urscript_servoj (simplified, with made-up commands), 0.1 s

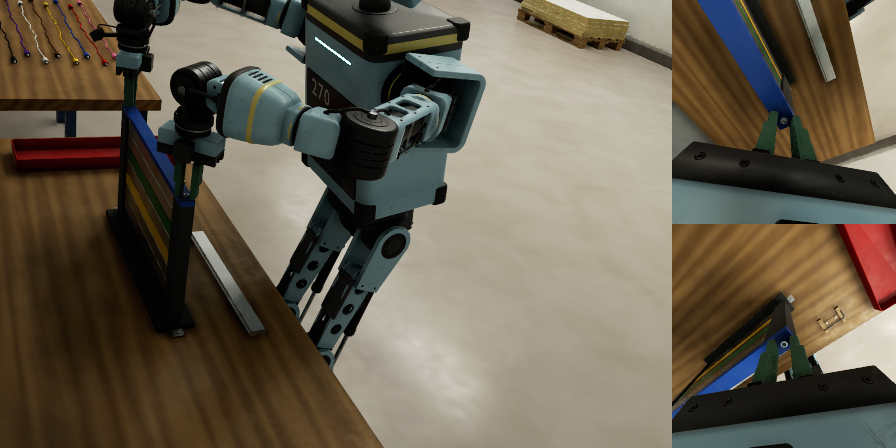R joints 112 39 -102 93 -81 85 78, 499 -213 323, 0 0 -100, -43 -90 1, 18. L joints 104 41 -90 93 92 -92 -78, 498 221 321, 0 0 -100, -76 65 0, 19. Torso joints 504. Base. Camera 889 1297 946, -49 -72 -49, -87 46 20
right: servoj([1.9635, 0.6780, -1.7851, 1.6214, -1.4194, 1.4815, 1.3639])
right: rq_move(214)
left: servoj([1.8095, 0.7120, -1.5677, 1.6294, 1.6111, -1.6015, -1.3607])
left: rq_move(212)
set_torso([0.504])
set_base([0.000, 0.000, 0.0000])

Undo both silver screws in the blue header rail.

right: servoj([1.9830, 0.6720, -1.8214, 1.6167, -1.3987, 1.4591, 1.8369])
left: servoj([1.7937, 0.7151, -1.5524, 1.6336, 1.5984, -1.6030, -1.8395])
set_base([0.000, 0.000, -0.0001])
